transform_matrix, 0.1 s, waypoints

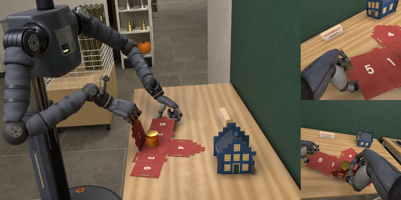R 429 -79 929, 19 42 -89, 98 -10 16, 0, tips 18 35 105, 20 49 106, 6 45 63, -10 43 56, -22 42 50. L 526 133 809, 3 -34 -94, -100 -7 0, 28, tips 16 -17 107, 16 -76 108, 6 -43 74, -10 -40 66, -22 -39 59. Base. Camera 894 -1263 1555, -29 87 -39, 96 28 -7
right matrix: 0.016 0.982 0.187 0.429 0.902 -0.095 0.422 -0.079 0.432 0.161 -0.887 0.929; gripper: 0.000; thumb: 0.018 0.035 0.105; index: 0.020 0.049 0.106; middle: 0.006 0.045 0.063; ring: -0.010 0.043 0.056; little: -0.022 0.042 0.050
left matrix: 0.063 -0.998 0.027 0.526 -0.937 -0.069 -0.343 0.133 0.344 -0.004 -0.939 0.809; gripper: 0.028; thumb: 0.016 -0.017 0.107; index: 0.016 -0.076 0.108; middle: 0.006 -0.043 0.074; ring: -0.010 -0.040 0.066; little: -0.022 -0.039 0.059
base: 0.000 0.000 0.000

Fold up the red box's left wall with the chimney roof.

right matrix: 0.015 0.980 0.197 0.425 0.901 -0.099 0.422 -0.079 0.434 0.171 -0.885 0.923; thumb: 0.020 0.048 0.098; index: 0.022 0.038 0.099; middle: 0.006 0.046 0.063; ring: -0.011 0.043 0.056
left matrix: 0.064 -0.998 0.027 0.529 -0.937 -0.069 -0.341 0.111 0.342 -0.003 -0.940 0.871; index: 0.016 -0.077 0.108; little: -0.021 -0.039 0.059
